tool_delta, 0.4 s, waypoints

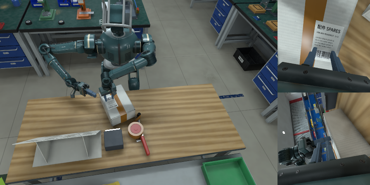R -266 1024 762, 89 9 -46, -7 100 7, 13. L -160 1046 751, 3 100 -6, -90 0 -44, 42. Base. Camera 1167, 4 79 61, 100 -5 0

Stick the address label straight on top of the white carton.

R500500500500500500500 L480500499 B500500500
